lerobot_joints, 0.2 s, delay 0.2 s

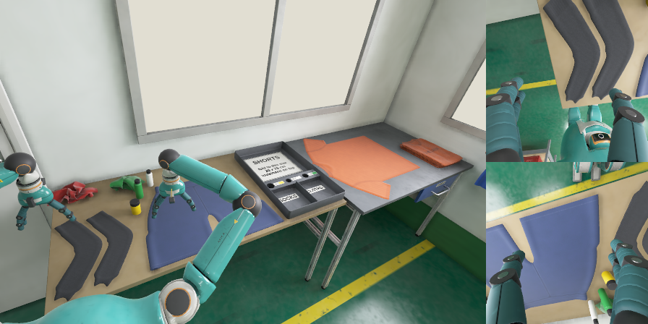R joints 154 83 -90 105 121 -102 -34, 459 -235 1003, 0 0 -100, 0 100 0, 126, tips 0 -75 146, 12 74 147, -12 74 147. L joints 154 74 -89 99 -59 102 -31, 477 185 1015, 0 0 -100, 0 -100 0, 126, tips 0 75 145, 12 -74 147, -12 -74 147. Torso joints 300. Base. Camera -292 -237 1727, 79 -27 -55, -27 -96 8
{"right_j1.pos": 153.7, "right_j2.pos": 83.2, "right_j3.pos": -89.8, "right_j4.pos": 105.4, "right_j5.pos": 120.6, "right_j6.pos": -102.4, "right_j7.pos": -33.7, "right_grip.pos": 100, "right_thumb_x.pos": 0.0, "right_thumb_y.pos": -74.9, "right_thumb_z.pos": 145.6, "right_index_x.pos": 11.5, "right_index_y.pos": 73.6, "right_index_z.pos": 146.8, "right_middle_x.pos": -11.5, "right_middle_y.pos": 73.6, "right_middle_z.pos": 146.8, "left_j1.pos": 153.9, "left_j2.pos": 74.0, "left_j3.pos": -88.9, "left_j4.pos": 99.3, "left_j5.pos": -58.5, "left_j6.pos": 101.8, "left_j7.pos": -30.5, "left_grip.pos": 100, "left_thumb_x.pos": 0.0, "left_thumb_y.pos": 75.1, "left_thumb_z.pos": 145.4, "left_index_x.pos": 11.5, "left_index_y.pos": -74.0, "left_index_z.pos": 146.6, "left_middle_x.pos": -11.5, "left_middle_y.pos": -74.0, "left_middle_z.pos": 146.6, "t1.pos": 300.1, "forward.pos": 0.0, "left.pos": 0.0, "turn_left.pos": 0.0}

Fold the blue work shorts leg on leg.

{"right_j1.pos": 153.6, "right_j2.pos": 83.1, "right_j3.pos": -89.9, "right_j4.pos": 105.2, "right_j5.pos": 120.5, "right_j6.pos": -102.4, "right_j7.pos": -33.9, "right_grip.pos": 100, "right_thumb_x.pos": 0.0, "right_thumb_y.pos": -74.9, "right_thumb_z.pos": 145.6, "right_index_x.pos": 11.5, "right_index_y.pos": 73.6, "right_index_z.pos": 146.8, "right_middle_x.pos": -11.5, "right_middle_y.pos": 73.6, "right_middle_z.pos": 146.8, "left_j1.pos": 153.8, "left_j2.pos": 73.9, "left_j3.pos": -88.9, "left_j4.pos": 99.0, "left_j5.pos": -58.6, "left_j6.pos": 101.8, "left_j7.pos": -30.6, "left_grip.pos": 100, "left_thumb_x.pos": 0.0, "left_thumb_y.pos": 75.1, "left_thumb_z.pos": 145.4, "left_index_x.pos": 11.5, "left_index_y.pos": -74.0, "left_index_z.pos": 146.6, "left_middle_x.pos": -11.5, "left_middle_y.pos": -74.0, "left_middle_z.pos": 146.6, "t1.pos": 300.1, "forward.pos": 2.8, "left.pos": 0.0, "turn_left.pos": -0.9}
